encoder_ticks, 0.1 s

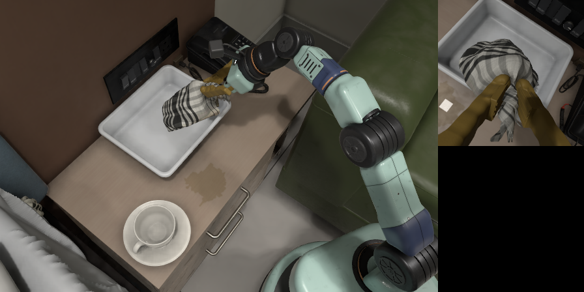R joints -9 43 48 31 60 129, 520 174 205, 41 52 -75, 78 -62 0, 4. Torso joints 299. Camera 64 370 811, 45 -23 -86, -39 -92 4
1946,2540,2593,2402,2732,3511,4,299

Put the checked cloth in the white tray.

1900,2589,2622,2438,2572,3530,0,299
